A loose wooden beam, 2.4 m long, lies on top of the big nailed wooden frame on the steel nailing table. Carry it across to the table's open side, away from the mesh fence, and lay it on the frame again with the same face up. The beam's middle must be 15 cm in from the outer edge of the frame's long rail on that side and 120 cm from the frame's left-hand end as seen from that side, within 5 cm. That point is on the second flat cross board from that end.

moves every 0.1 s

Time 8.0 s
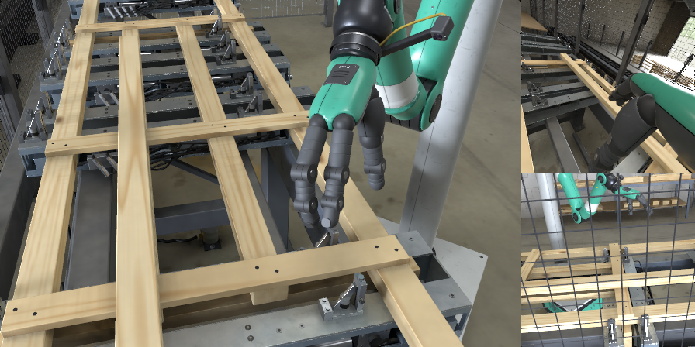C535 R528590370510593465438478424119t521486652i530630654m506630655

hold
R498501501t500506501i500494501m500494500
R494502503499501499500t500511501i500489501m500488500
R488505506498503497500t500511501i500488500m500488500
R482509508497504495500t500512500i500489500m500488500
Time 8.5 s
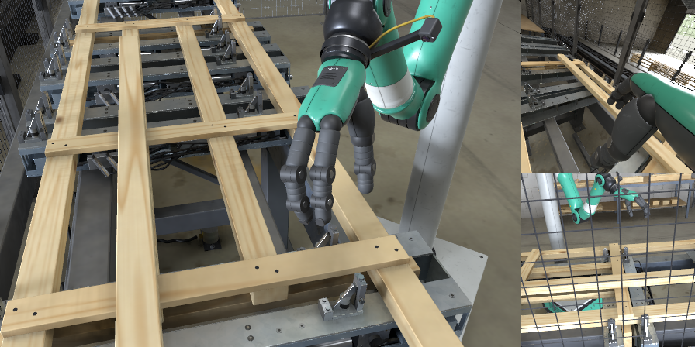C535 R524591372512592462435479427099t522498653i530617655m506618654

R475512511496505494500t500505500i500498500m500499500
R469514514495506493500t500515501i500492501m500495500
R464516516494507491500t500501500i500499500m500499500
R461518518493508491500t500509500i500494500m500496500
R459519519493509491500t500496499i500501499
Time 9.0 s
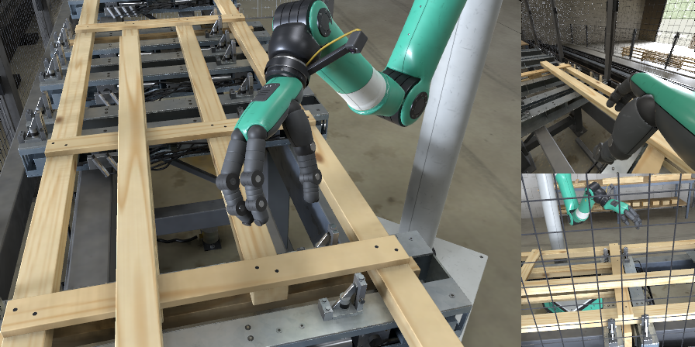C535 R506600380521585451424482438081t522509654i530609655m506613655

R459519519494509490500
R459519518494509490500
R459519519493509491500i500501500
R458520519493509491500
R458520519493509490500
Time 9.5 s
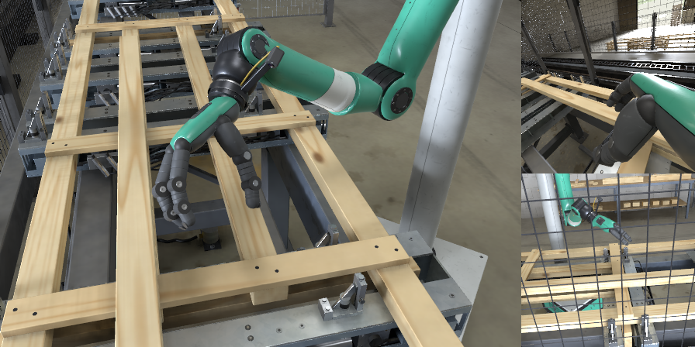C535 R483610390527573437412492453086t521505653i530612654m506612655

R459520519494509490500
R460520519494510491500
R460519518493510491500
R461519518494509491500
R462518518494508491500
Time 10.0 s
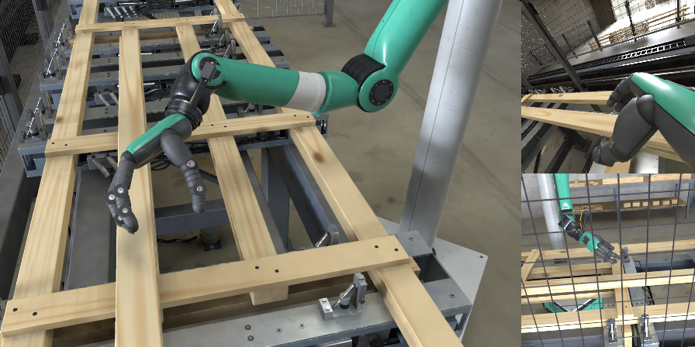C535 R461620400528558424405504468086t521505653i530612654m506612655

R465517516494508492500
R469515514496508493500
R475513511497506494500
R481509508497505496500
R488506505498503498500
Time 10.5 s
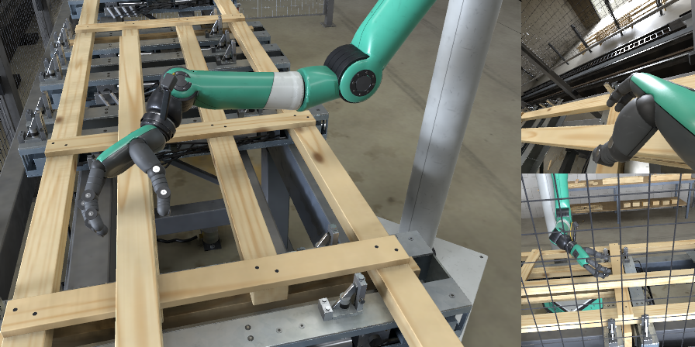C535 R447627406526548416403513478086t521505653i530612654m506612655

R494503503
R498502502500501500500
R500500500
hold
hold
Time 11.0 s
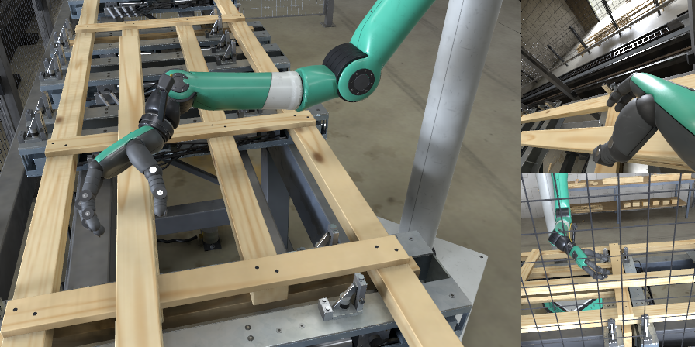C535 R446627407525548416403514479086t521505653i530612654m506612655

R501504499502500500500
R501510497503500500500
R501519495505499501500
R501528495508499502500
R501533496509499502500
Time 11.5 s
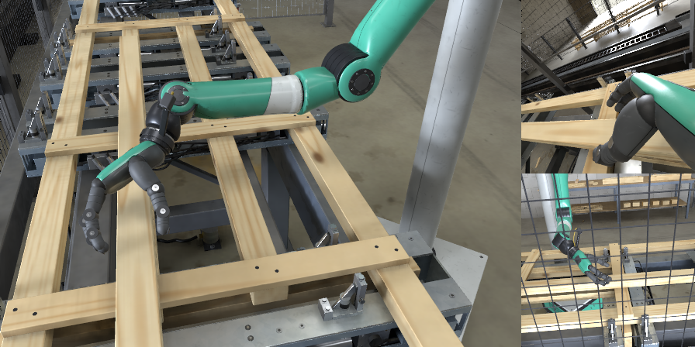C535 R446638405526556421403514479086t521505653i530612654m506612655

R501534497509499502500
R498529498508499502500
R494521498506499502500
R488511498
R482504496502500501500
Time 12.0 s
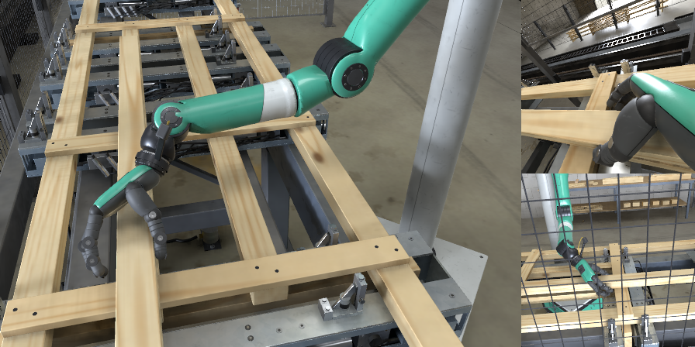C535 R443650404526564428403514478086t521505653i530612654m506612655

R479501496
R476499495500500501500
R478499496500499500500t499508501
R484498497t498509501
R491500499501500499500t498511501
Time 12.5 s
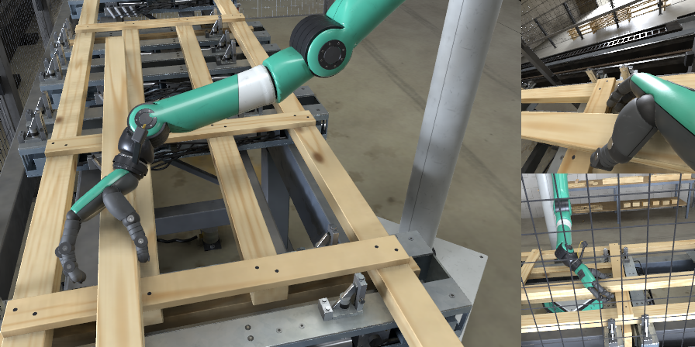C535 R434651402527565429404515477094t522497652i530612654m506612655

R498503501501500497500t498513501
R505506502502500494500t498514501
R510510504503500491500t498514501
R511511503502500491500t498512501
R509509502501500493500
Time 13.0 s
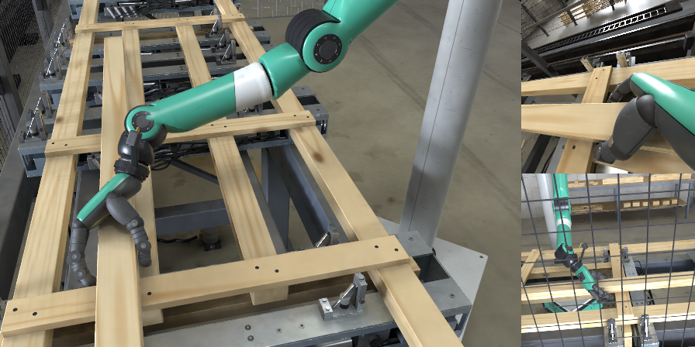C535 R438654403535563431407528478081t521511654i530612654m506612655

R506505501501500496500t499503500
Rt499500500
Rt500498500
Rt500497500
Rt501500500i500499500
Rt501503500i500494500m500495500
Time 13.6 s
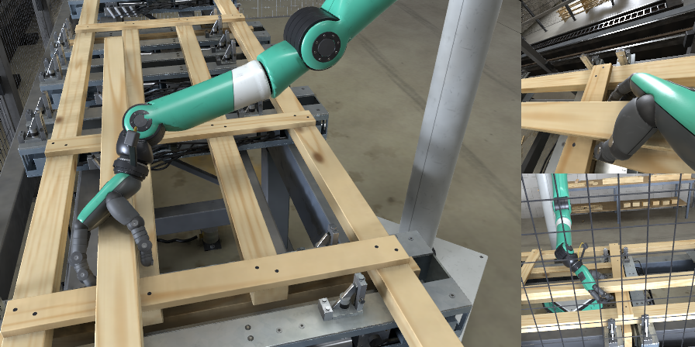C535 R439655404537564432407530477081t521510654i530611654m506612655

Rt501503500
Rt501503500i500494500m500495500
Rt500497500i500494500m500495500
Ri500494500m500495500
Ri500495500m500495500
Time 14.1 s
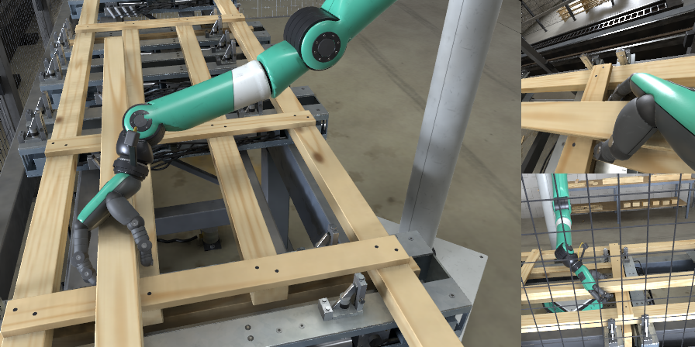C535 R439655404537564432407530477071t521510654i530601654m506603655

Ri500495500m500495500
Ri500495500m500495500
Ri500495500m500495500
Ri500499500m500495500
Ri500501500m500495500
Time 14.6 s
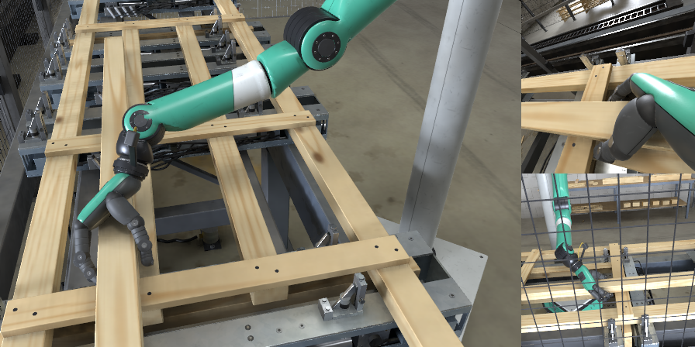C535 R439655404537564433407530477066t521509654i530596654m506596655

Rm500495500
Rm500495500
Rm500495500
Rm500495500
Rm500495500
